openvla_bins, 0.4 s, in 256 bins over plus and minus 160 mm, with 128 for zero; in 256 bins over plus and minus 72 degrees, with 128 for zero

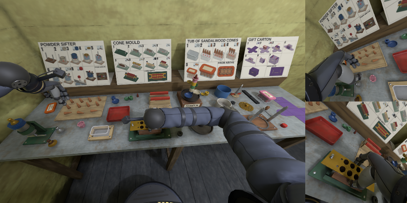R -17 122 555, 0 71 71, -7 -70 71, 56, tips 14 12 125, 24 83 125, 6 83 125, -10 43 56, -22 42 51. L -422 -5 488, 0 71 71, 42 64 -64, 22, tips 15 -29 124, 24 -65 126, 6 -66 125, -10 -40 66, -21 -39 59. Base. Camera 550, 0 -71 -70

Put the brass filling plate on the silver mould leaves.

135 121 120 128 123 123 183 128 121 128 128 132 128 128 132 128 128 128 131 128 126 131 128 128 128 128 128 128 59 128 128 128 128 128 128 128 128 128 128 128 128 128 128 128 128 128 128
